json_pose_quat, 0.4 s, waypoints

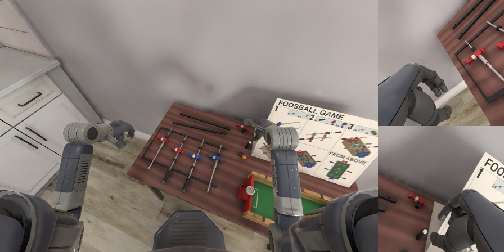R 469 -311 154, 16 5 -99, 85 -51 11, 14, tips 15 26 124, 15 67 126, 6 43 75, -10 40 66, -21 39 59. L 454 284 142, 4 11 -99, -92 38 1, 24, tips 15 -27 124, 24 -66 125, 6 -66 125, -10 -40 66, -22 -39 59. Base. Head 0 53. Camera 107 0 701, 60 0 -80, 0 -100 0
{"right": {"position": [0.469, -0.311, 0.154], "rotation": [0.017, 0.866, 0.493, 0.084], "gripper": 0.014, "thumb": [0.015, 0.026, 0.124], "index": [0.015, 0.067, 0.126], "middle": [0.006, 0.043, 0.075], "ring": [-0.010, 0.040, 0.066], "little": [-0.021, 0.039, 0.059]}, "left": {"position": [0.454, 0.284, 0.142], "rotation": [0.046, -0.555, 0.830, 0.034], "gripper": 0.024, "thumb": [0.015, -0.027, 0.124], "index": [0.024, -0.066, 0.125], "middle": [0.006, -0.066, 0.125], "ring": [-0.010, -0.040, 0.066], "little": [-0.022, -0.039, 0.059]}, "base": [0.000, 0.000, 0.000], "head": [-0.002, 0.921]}

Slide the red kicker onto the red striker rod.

{"right": {"position": [0.505, -0.291, 0.124], "rotation": [0.029, 0.949, 0.293, 0.115], "gripper": 0.015, "thumb": [0.015, 0.025, 0.124], "index": [0.015, 0.068, 0.126], "middle": [0.006, 0.043, 0.074], "little": [-0.022, 0.039, 0.059]}, "left": {"position": [0.478, 0.250, 0.116], "rotation": [0.064, -0.554, 0.829, 0.046], "gripper": 0.026, "thumb": [0.015, -0.026, 0.124], "index": [0.023, -0.067, 0.125], "middle": [0.006, -0.067, 0.125], "little": [-0.021, -0.039, 0.059]}}
